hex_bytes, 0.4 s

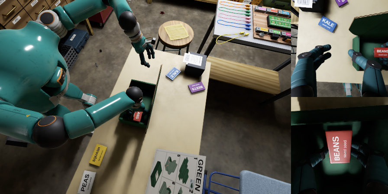R -44 749 247, 0 100 1, -97 0 24, 55, tips 0 -36 145, 12 36 146, -12 35 147. L 24 598 492, 41 90 -12, -27 0 -96, 43, tips 0 31 146, 12 -29 147, -12 -29 147. Base. Camera 769, 0 91 42, 100 0 0

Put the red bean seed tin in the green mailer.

8038007E18008008007848007868028008607F48008627F6800800800800800800A9D800800800800800800800800800800800800
